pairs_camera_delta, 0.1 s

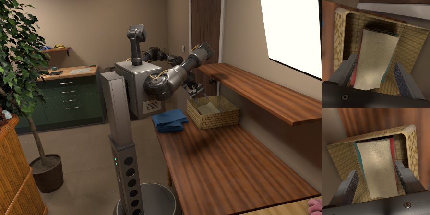R 305 -56 1568, 54 73 41, -82 57 8, 66. L 266 -143 1778, 55 73 41, 82 -57 -8, 66. Base. Camera 822, -6 -92 -40

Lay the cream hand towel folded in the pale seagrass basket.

R: position x=-23 y=-10 z=-17 rotation rx=-0.7 ry=-1.7 rz=+2.5 grip=+15 | L: position x=-28 y=-12 z=-10 rotation rx=-0.7 ry=-1.9 rz=+2.4 grip=+14 | base forward=+0 left=+0 turn_left=+0.0
